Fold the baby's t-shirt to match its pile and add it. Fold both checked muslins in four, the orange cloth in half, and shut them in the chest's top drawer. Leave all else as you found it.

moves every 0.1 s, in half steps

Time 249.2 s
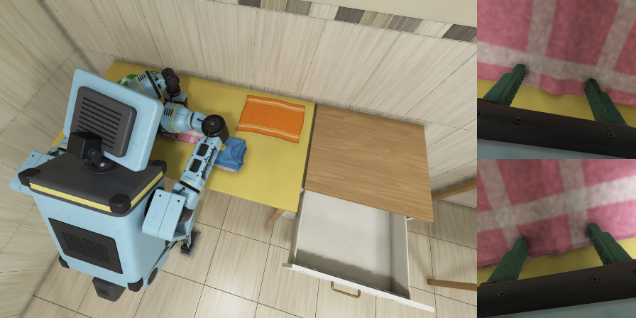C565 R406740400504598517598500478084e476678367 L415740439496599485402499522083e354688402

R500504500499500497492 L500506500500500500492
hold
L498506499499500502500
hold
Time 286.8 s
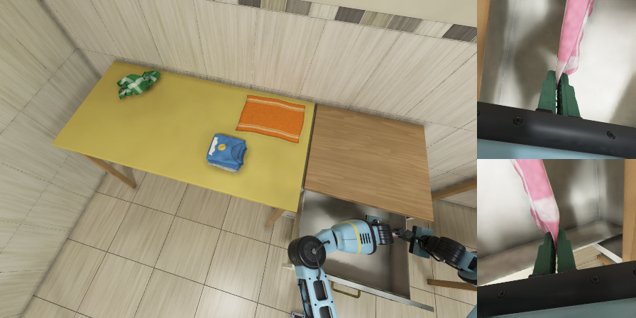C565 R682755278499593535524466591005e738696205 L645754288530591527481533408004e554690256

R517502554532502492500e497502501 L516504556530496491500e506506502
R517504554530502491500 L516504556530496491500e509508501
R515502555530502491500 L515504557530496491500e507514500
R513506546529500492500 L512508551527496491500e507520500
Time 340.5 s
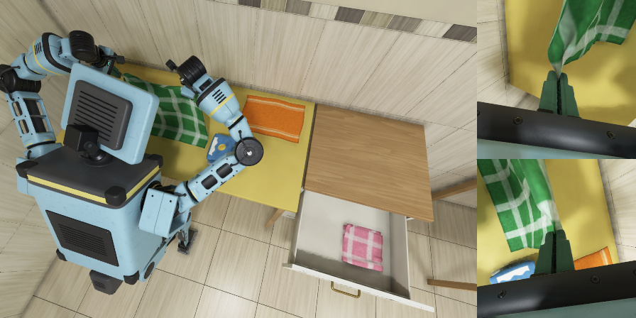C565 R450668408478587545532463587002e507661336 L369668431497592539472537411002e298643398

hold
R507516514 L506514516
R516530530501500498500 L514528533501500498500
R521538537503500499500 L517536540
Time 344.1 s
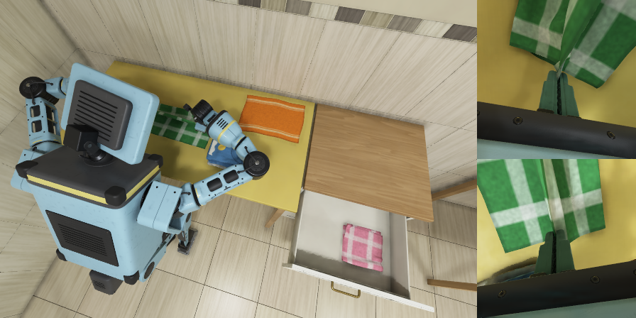C565 R456725401489595530529474592002e515684331 L372724427505596526494526404002e292669408

R489538462493500496500e503502492 L489538462492490495500
R491540463493500496500 L488538464491490496500
R491540466492500497500 L490538465492492497500
R491542466492500497500 L490542465494492498500
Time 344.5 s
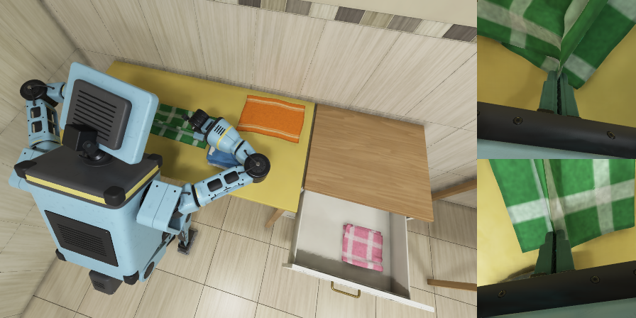C565 R453734393491596525529478593002e516686329 L369733419506598521501521402002e289673408

R492536468495500497500 L490536467497492498500
R494522480 L494522480
L497506493
hold
hold
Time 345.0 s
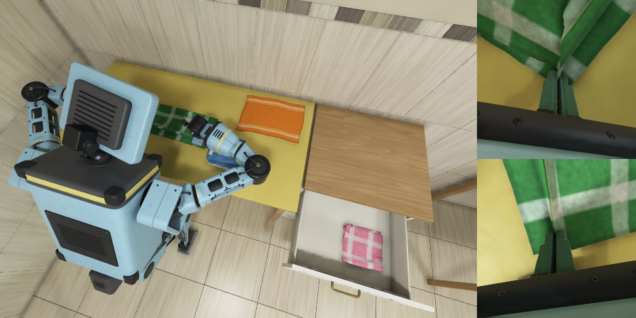C565 R452738390492597524528479594002e516688328 L368737415506598520504520402002e288675408

hold
hold
R501502498 L499500497509498497500
R499504497501500498500 L497502493519496493500
R499504497 L495502490523496491500
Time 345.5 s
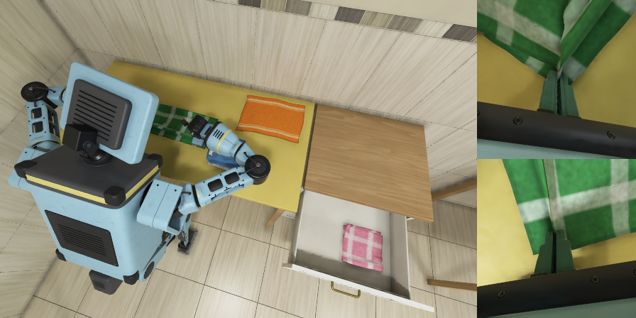C565 R452738390493597525528478593002e516688328 L368737415508596527506527404002e287676407

R499506497503500499500 L495502490524494492500
L495502490524494492500
R502506497 L495502490523496491500
R502508497501500498500 L494502491523496491500
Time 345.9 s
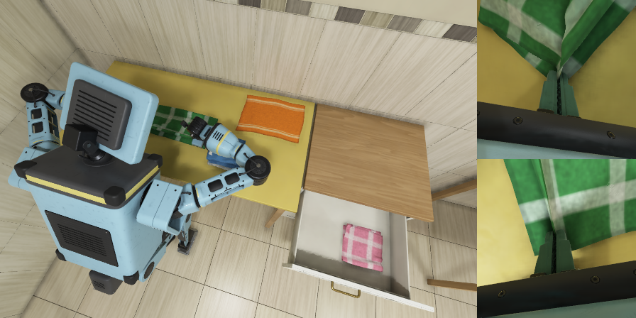C565 R452739389493596526528477593002e517688327 L367738412513589544511543410002e286677407

R499510497 L494502491522496493500
R501506498 L497500493515496495500
R503502499500500500500 L499500497506498499500e508492503
L499500502e503492499
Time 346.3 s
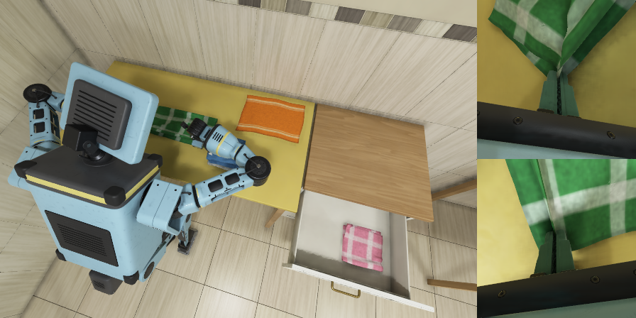C565 R452740389493596527528476593002e517689327 L367738411516583554515552416002e287678408

hold
R500502500500500500514 L498498503500500500514
R499504494 L498496506
R498504489500500500525 L498494511500500500522
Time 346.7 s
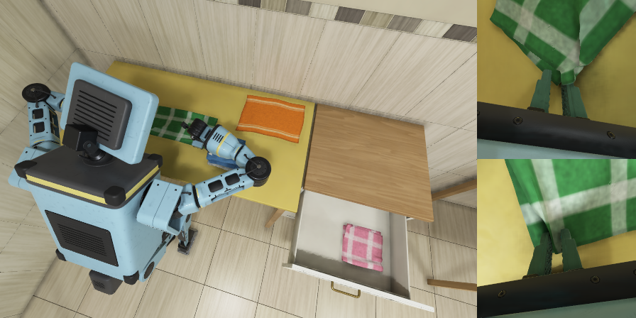C565 R452740389493596527528476593016e517689327 L366738412516583554515552416016e286678407

R495506485498500499500 L499492513
R493510481498500499504 L499492513500500500504
R494512487 L499494509
L500498504
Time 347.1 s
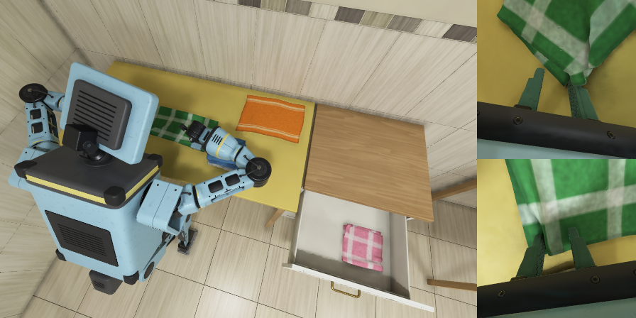C565 R451739386494596528528475593033e517689326 L366736414516583554515552416034e285677407

R499512494
R499508494 L500498500497500501500
R498490492 L498488489490502505500
R498468489 L494476480483504508500
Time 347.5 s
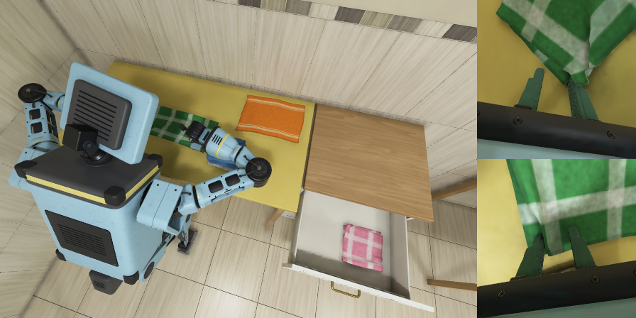C565 R451738385494596527528476593034e517689326 L366735413515585551514549414034e284676406

R497450491 L493470481479506510500
R495446490 L496468488479506510500
R495446490e498468499 L498466492479508510500
R497450491 L499466494479510510500
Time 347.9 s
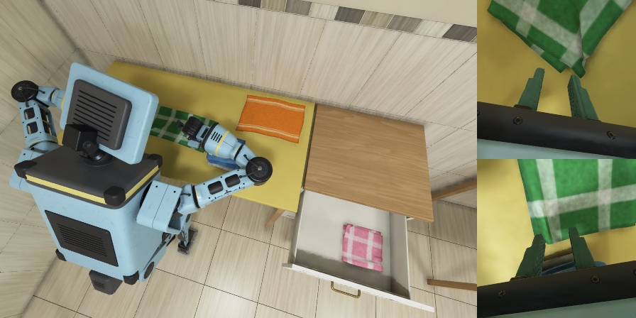C565 R450727383494596527528476593034e517683325 L365728410511593536506536407034e283670405

R497470493 L498464496479512510500
R499492497 L498466496482510510500
L501478498490506505500
L500492500496502502500
